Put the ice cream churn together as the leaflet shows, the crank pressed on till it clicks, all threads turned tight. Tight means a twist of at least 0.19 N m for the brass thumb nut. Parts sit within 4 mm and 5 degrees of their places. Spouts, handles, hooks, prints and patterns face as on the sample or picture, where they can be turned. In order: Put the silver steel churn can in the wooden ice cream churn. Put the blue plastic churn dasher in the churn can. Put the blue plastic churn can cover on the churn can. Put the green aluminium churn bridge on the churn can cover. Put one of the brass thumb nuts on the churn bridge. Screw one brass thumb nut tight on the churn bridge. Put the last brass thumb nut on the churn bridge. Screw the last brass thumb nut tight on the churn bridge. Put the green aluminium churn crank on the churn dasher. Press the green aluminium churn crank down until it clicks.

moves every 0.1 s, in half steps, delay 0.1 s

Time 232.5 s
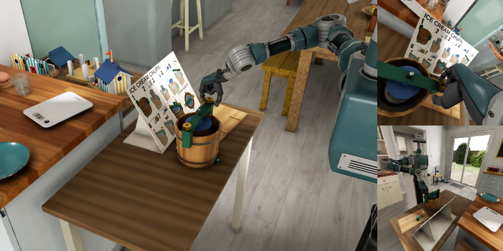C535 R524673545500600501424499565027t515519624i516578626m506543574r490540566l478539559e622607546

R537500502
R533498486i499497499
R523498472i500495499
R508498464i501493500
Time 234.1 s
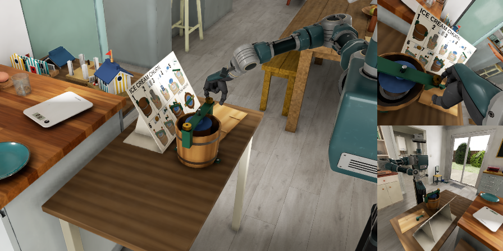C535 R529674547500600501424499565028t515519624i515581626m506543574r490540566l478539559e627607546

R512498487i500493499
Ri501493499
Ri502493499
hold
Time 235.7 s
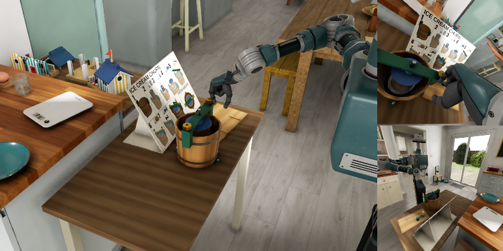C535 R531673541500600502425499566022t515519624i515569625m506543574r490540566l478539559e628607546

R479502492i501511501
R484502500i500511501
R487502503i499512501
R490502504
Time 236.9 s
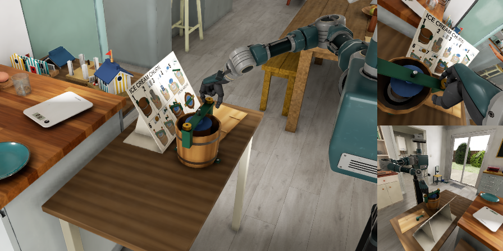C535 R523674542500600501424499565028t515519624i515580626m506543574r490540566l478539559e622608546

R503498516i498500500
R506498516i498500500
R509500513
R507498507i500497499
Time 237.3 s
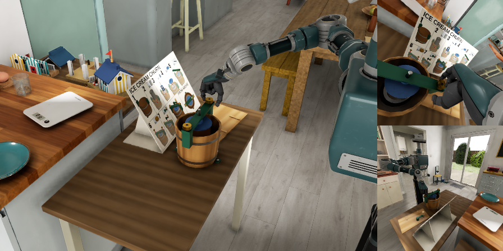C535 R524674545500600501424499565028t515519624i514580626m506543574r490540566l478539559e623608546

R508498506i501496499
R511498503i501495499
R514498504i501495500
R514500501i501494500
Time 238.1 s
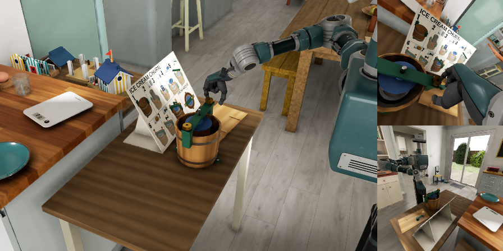C535 R527674547499600501424499565028t515519624i515579625m506543574r490540566l478539559e627608546

R515498490
R515498487i501488499
R511498485
R507500483
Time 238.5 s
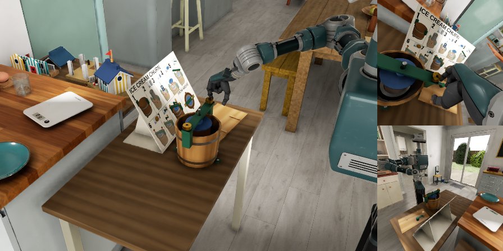C535 R531674547500600502424499566026t515519624i514576625m506543574r490540566l478539559e629608546

R504500480i502491499
R504498478
R504498475i503489499
R502500475e496494501
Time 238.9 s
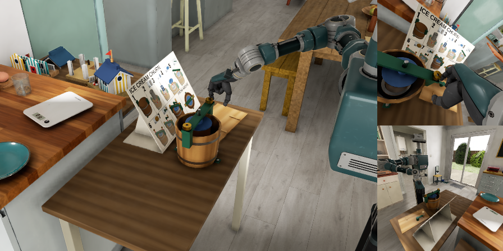C535 R531674546500600502425499566028t515519624i513580625m506543574r490540566l478539559e630608546

R497500473i504485499
R500498494500500500500i504483499
R502498496500498500500i505481499
Ri505481498
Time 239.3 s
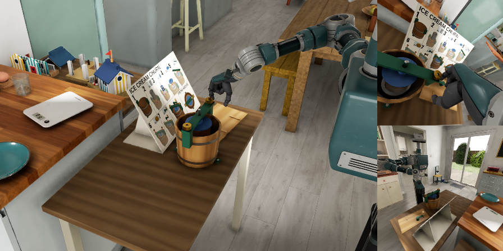C535 R532673546500600502426498567027t515519624i514578626m506543574r490540566l478539559e629607546

Ri503488498
Ri501498500
Ri498508501
R501500499i498512502
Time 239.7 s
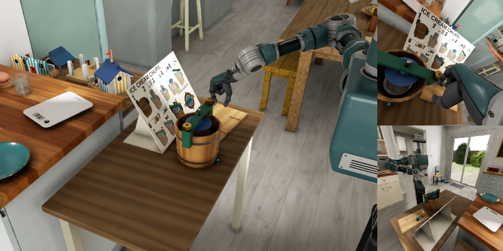C535 R531673544500600502425499566019t515519624i518562624m506543574r490540566l478539559e629607546

R506500500500498500500i497515502
R513500502i497516501
R515500508499498499500i497516501
R502500520i499508500
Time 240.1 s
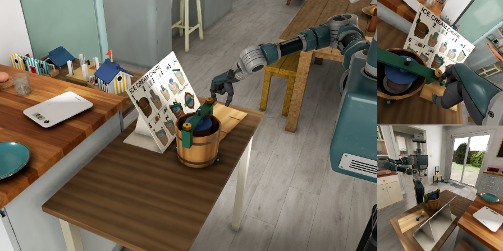C535 R533674545500600502424499565026t515519624i515576625m506543574r490540566l478539559e631607545

R484498530i500498500
R466498525i501495500
R457498512
R454500493501500501500
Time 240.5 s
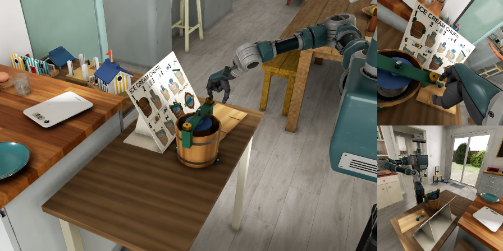C535 R528674550501600501424500565026t515519624i515576625m506543574r490540566l478539559e627607546

R460502482
R477500483
hold
hold
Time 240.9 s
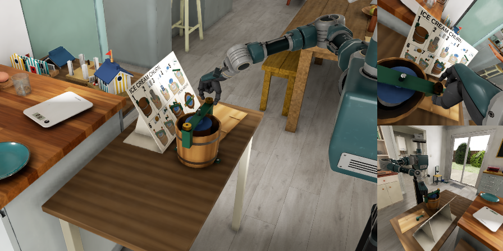C535 R522674548500600501424499565026t515519624i515576625m506543574r490540566l478539559e621607546

hold
R500500497
hold
hold
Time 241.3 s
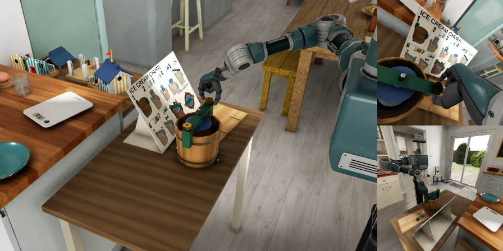C535 R522674548500600501424499565026t515519624i515576625m506543574r490540566l478539559e621607546

hold
R503500497
R504500499
hold
R501498499
R500498497
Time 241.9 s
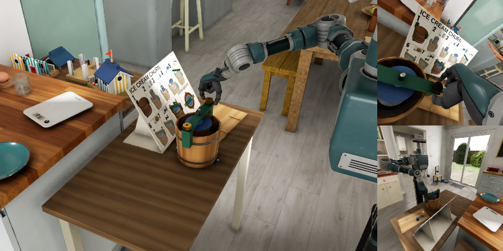C535 R523674549500600501424499565026t515519624i515576625m506543574r490540566l478539559e622608546

Rt500499500
R499498496t500501500i500498500
R496496493t500511498i501488498m500500499r500500499l501500499
Rt500502500i500498500m500500501r500501500l501500500
R499498493t500503501i500497501m500500501l500500501
Rt500496501i499498501r500500501
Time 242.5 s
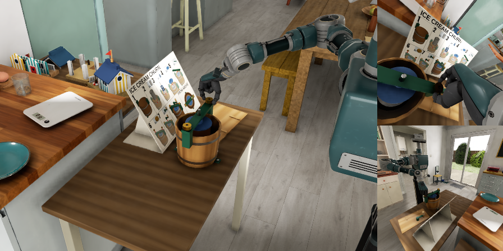C535 R522674548500600501424499565019t515523624i516570625m506543574r490540566l479539559e621608546

Ri500495500
Ri500493500
Ri500494500
Rt500511498i501489497m500500499r500500499l500500499
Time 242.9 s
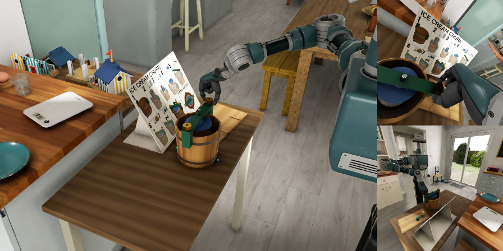C535 R522674548500600501424499565020t515520624i515567626m506543574r490540567l478539560e621608546

Rt502526494i504477491m500500497r500500497l500500497
Rt504536487i507466483l501500497
Rt504535486i506465482m500500497r500500497
Rt503533487i506467484m500500497r500500497l501501498
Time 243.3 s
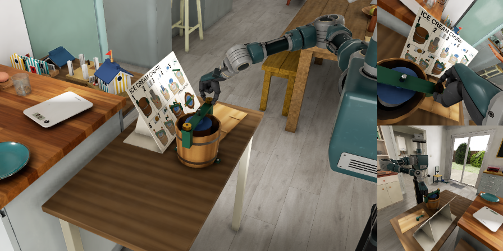C535 R522674548500600501424499565012t515527624i515564625m506543572r490540564l479539557e621608546

Rt503535485i507464481m500500497r500500497l501500498
R501498499500510500500m500500497r500500497l500500498
R501498499500526500500m500500497r500500497l500500498
R501498499500536500500m500500497l500500498
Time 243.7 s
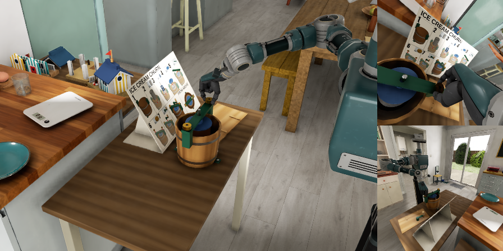C535 R522674548500600501425499567011t516527624i516564625m506543568r491540561l479540555e620608546

R501498499500540500500m500500497r500501497l500501498
R503498500500540500500
R503498500501542499500t508535485m500501498l500501498
R504498499501542499500t511535485i506465482m500501498r499501499
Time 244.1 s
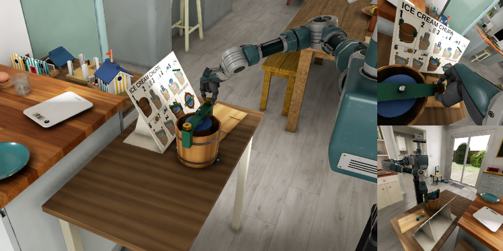C535 R521674547499600501445499583011t510528623i517563625m506544565r491541557l479541552e615609546

R506498500501542499500
R506498500500542500500e462500496
R506498500500542500500t514535485m500501500r500502499l500501500
R507498499500542497500
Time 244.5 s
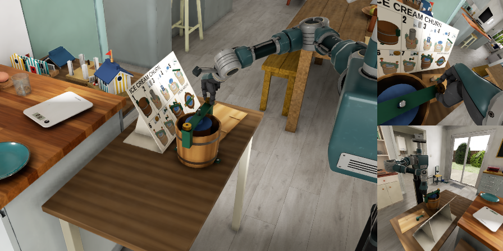C535 R521674547499600501473499596010t506528623i517563625m506545563r490542556l478541551e606609546

R507498499500542497500t519535485
R509498498500536497500
R507498496500526500500t521536484
R504498496500520500500
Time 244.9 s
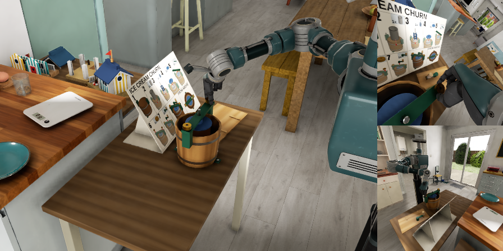C535 R521674548500600501495499600010t505528623i517562625m506545563r490543556l478542551e602610545

R504498496499518499500t522536484i505467483
R504498496499516499500
R504498496499516499500t523537483
R504498496500516500500
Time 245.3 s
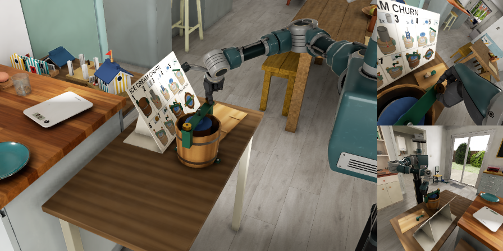C535 R521674548499600501506499600010t505528623i518561625m506545563r490543556l478542551e599611544

R503498495501516499500
R503498495500516497500
R503498495499518499500e483498496
R503498495499518499500
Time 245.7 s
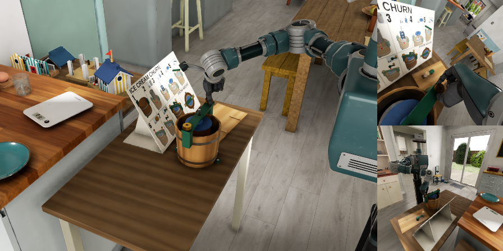C535 R521674548500600501515499599010t504529622i518561625m506545563r490543556l478542551e597611544

R503498495500518500500
R503498495499516499500
R502498496500496500500
hold
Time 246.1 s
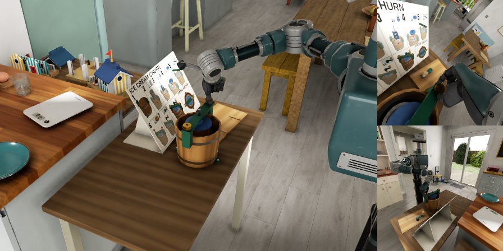C535 R521674548500600501524499597009t503529622i518561625m506545563r490543556l478542551e594611543

hold
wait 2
Rt526534485i504471486
Rt525526491i502478491m500500499
Rt522518495i500485494
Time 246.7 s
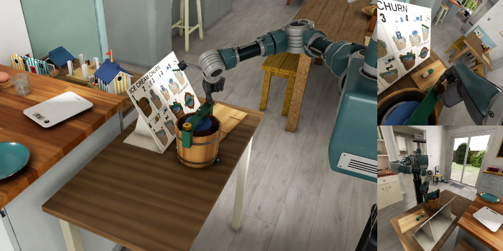C535 R521674548499600502519498598009t503529622i518561625m506545563r490543556l478542551e596611543

Rt514512498i499489496
Rt502504499i497495498m500500501
Rt497500500i499499500m500500501
Rt499499500i499500500
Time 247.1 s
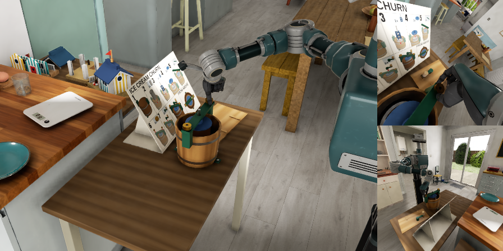C535 R521674548500600502519499598011t504527622i519562625m506545563r490543556l478542551e595611543

Rt500499500i499501500
Rt501498500i500501500
Rt502494500i499505500m500499502r500499501l500499501
Rt507493501i498511500m500499505r500499502l500500503
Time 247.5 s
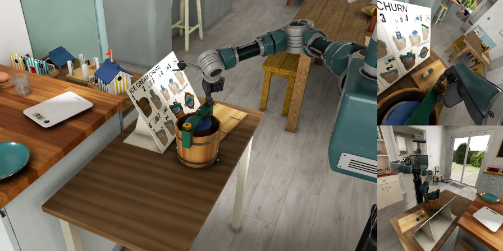C535 R521674548500600501520499598015t503525623i518564625m506545563r490543556l478542551e595611543

Rt509495502i498513500m500500506r500498506l500499504
Rt508498501i498506500m500500506r500499504l501497504
Rt506500501i499500500m500499505r500497504l501498505
Rm500499504r500498503
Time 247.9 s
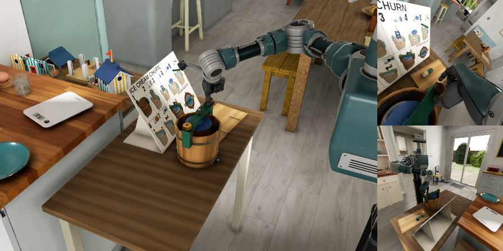C535 R521674548500600501520499598026t511519624i516576625m506545570r490541561l478540555e595611543

Rt504501500r500499503
Rm500500502l500500502
Rr500501502
hold
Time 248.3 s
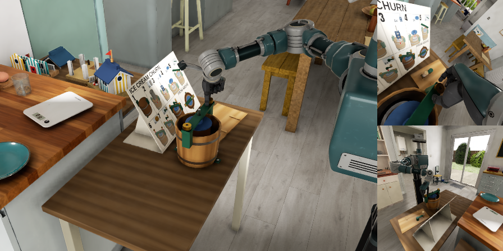C535 R521674548500600501520499598024t516520624i516574625m506544574r490539564l478539559e595611543

hold
R501490499
R501476499
R500454497t499499500
R503442503500498503500
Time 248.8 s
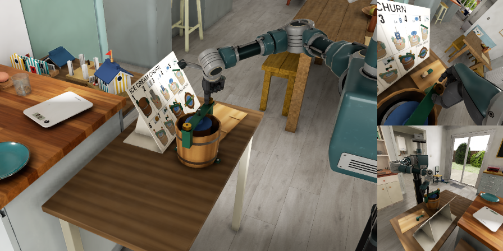C535 R521671548500600501520499598024t517520624i516574625m506544574r490540566l478539560e596610543

R509456537501492507500t499504500i500495500m500500499l501500499
R517484579501486513500t499500500i499500500m499500500e562490512
R522508603500484516500t499500500i499500500e574498511
R522518606500484516500e569500508
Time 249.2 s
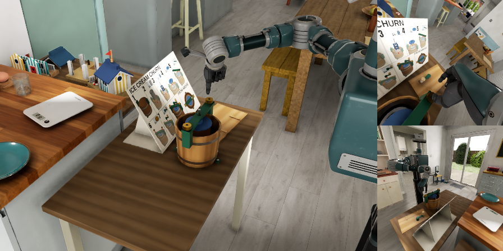C535 R523664559494600501514500599022t515521624i515573625m506543574r490540566l479539559e606607546

R520534598500482516500
R517550589500480518500m501500500l500500501
R517574570502480520500
R514592552502480520500
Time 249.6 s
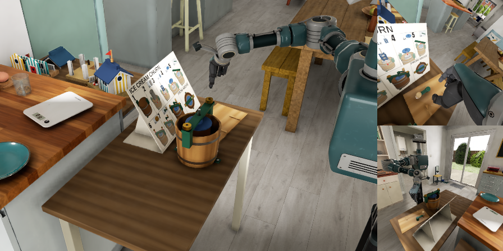C535 R526672579483598499501501600022t515521624i515573625m506543574r490540566l479539560e618610546

R509604532500482518500
R507606517502484517500e507528496
R505596506502486514500
R503580497501488513500
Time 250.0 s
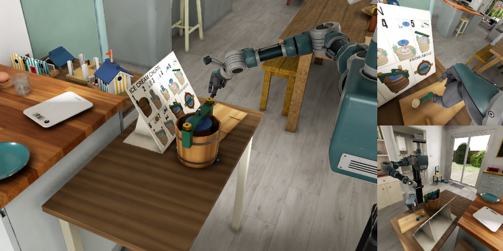C535 R527693586472596497489500599022t515521624i515573625m507543574r490540566l479539560e620616546

R502556496499492508500
R502534496500496506500
hold
R502504496
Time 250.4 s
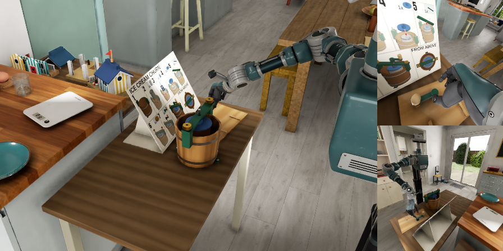C535 R527703586467594495483499599023t515521624i515573625m507543574r490540566l479539560e619619545

hold
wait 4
R500496497
hold
hold
